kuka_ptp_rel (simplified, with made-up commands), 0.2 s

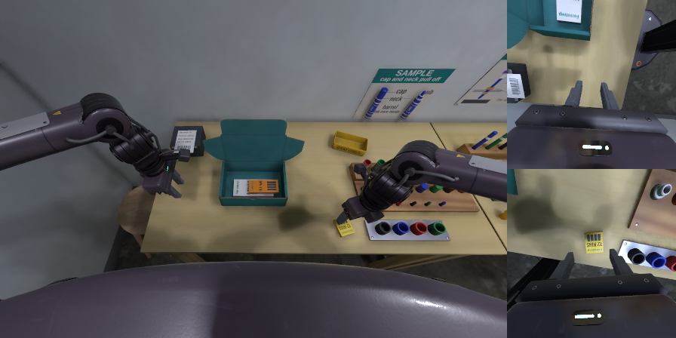R joints 83 73 -114 120 -64 -16 117, 337 -304 903, 0 1 -100, 28 -96 -1, 67. L joints 82 64 -97 117 -72 -3 52, 400 224 972, 0 -16 -99, -100 -1 0, 34. Torso joints 829. Base. Head 0 58. Camera 123 0 1526, 53 0 -85, 0 -100 0

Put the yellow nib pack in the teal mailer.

R: PTP_REL {A1 -3.39, A2 -0.51, A3 -1.25, A4 -2.88, A5 4.57, A6 -1.38, A7 -3.20}
L: PTP_REL {A1 -0.01, A2 -0.01, A3 -0.01, A4 -0.05, A5 0.01, A6 0.01, A7 -0.03}
